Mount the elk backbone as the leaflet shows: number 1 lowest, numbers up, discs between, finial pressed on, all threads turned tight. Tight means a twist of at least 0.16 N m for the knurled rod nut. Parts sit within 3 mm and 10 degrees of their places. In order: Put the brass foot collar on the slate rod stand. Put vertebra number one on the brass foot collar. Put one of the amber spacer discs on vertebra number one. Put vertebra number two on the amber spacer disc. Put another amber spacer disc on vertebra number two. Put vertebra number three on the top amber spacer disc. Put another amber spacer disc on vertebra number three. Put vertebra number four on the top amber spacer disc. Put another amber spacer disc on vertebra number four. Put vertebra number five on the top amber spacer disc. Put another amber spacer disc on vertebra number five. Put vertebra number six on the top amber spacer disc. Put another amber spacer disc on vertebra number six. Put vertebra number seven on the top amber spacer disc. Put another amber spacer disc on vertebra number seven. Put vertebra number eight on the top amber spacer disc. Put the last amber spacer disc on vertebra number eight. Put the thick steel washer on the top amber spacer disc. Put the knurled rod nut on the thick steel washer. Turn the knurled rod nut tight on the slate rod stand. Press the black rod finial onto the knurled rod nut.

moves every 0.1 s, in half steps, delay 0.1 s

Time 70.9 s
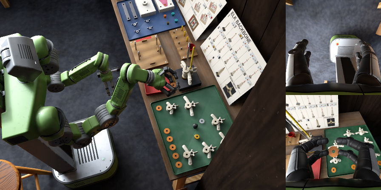C561 R522775419578561514518500402016t518482629i518514629m482520631r482480631e437799391 L422869472500600500528500404126t518574647i518426647m482426647r482574647e351832456

R521406551500490497500
R524408554500490497500
R526414560501490499500
R533434573
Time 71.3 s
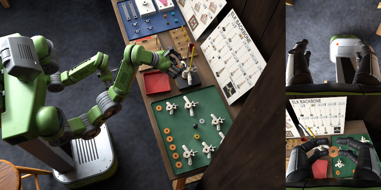C561 R527755431577561519525500403016t518482629i518514629m482520631r482480631e443777397 L422869472500600500528500404126t518574647i518426647m482426647r482574647e351832456

R539456583502496496500
R542478592
R543494590
R534508571
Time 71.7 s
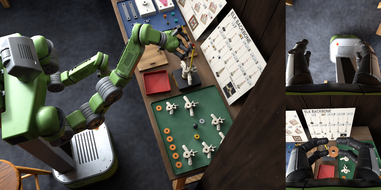C561 R535747447576562521527500404016t518482629i518514629m482520631r482480631e444765404 L422869472500600500528500404126t518574647i518426647m482426647r482574647e351832456

R523518549
R513526526
R505530509
R503520500
